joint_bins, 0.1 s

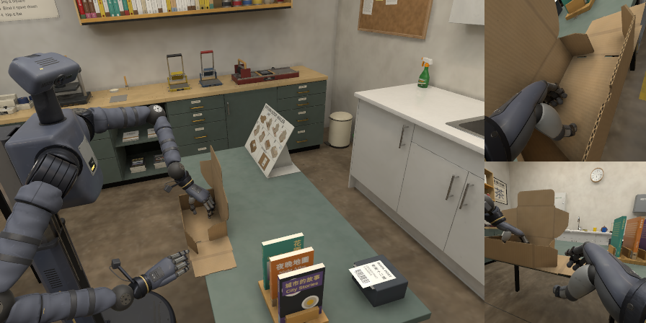R joints -42 44 -5 110 1 23 61, 339 -235 841, 44 67 -60, 83 -3 56, 61, tips 15 13 125, 21 102 125, 4 75 125, -12 75 122, -27 81 109. L joints 80 30 -123 105 25 -38 77, 475 47 817, 0 0 -100, -79 61 0, 56, tips 15 -13 124, 21 -89 125, 4 -80 124, -12 -82 122, -28 -84 109. Torso joints 748. Base. Camera 390 -1094 1664, 22 86 -47, 96 -27 -6

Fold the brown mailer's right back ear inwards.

131 133 124 132 131 118 134 150 128 130 128 128 128 128 128 127 128 128 127 128 128 126 128 128 128 128 128 128 128 128 108 128 128 128 128 128 128 128 128 128 128 128 128 128 128 128 128 128 128 128
